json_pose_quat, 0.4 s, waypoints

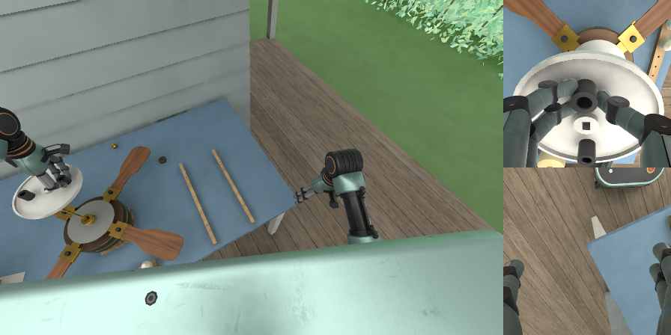R 357 -269 247, 0 0 -100, 0 100 0, 126, tips 0 -75 146, 12 74 147, -12 74 147. L 444 540 376, -5 13 -99, -94 -34 0, 14, tips 0 16 144, 12 -17 145, -12 -15 146. Base. Camera 116 -5 916, 50 -5 -86, -10 -99 0
{"right": {"position": [0.357, -0.269, 0.247], "rotation": [0.000, 0.000, -1.000, 0.001], "gripper": 0.126, "thumb": [0.000, -0.075, 0.146], "index": [0.012, 0.074, 0.147], "middle": [-0.012, 0.074, 0.147]}, "left": {"position": [0.444, 0.540, 0.376], "rotation": [0.040, -0.818, 0.572, 0.056], "gripper": 0.014, "thumb": [0.000, 0.016, 0.144], "index": [0.012, -0.017, 0.145], "middle": [-0.012, -0.015, 0.146]}, "base": [0.000, 0.000, 0.000]}

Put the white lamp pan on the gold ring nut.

{"right": {"position": [0.357, -0.270, 0.246]}, "left": {"position": [0.445, 0.540, 0.377], "rotation": [0.041, -0.817, 0.572, 0.059], "gripper": 0.000, "thumb": [0.000, -0.010, 0.130], "index": [0.012, 0.007, 0.134], "middle": [-0.012, 0.008, 0.134]}, "base": [-0.014, -0.010, 0.058]}
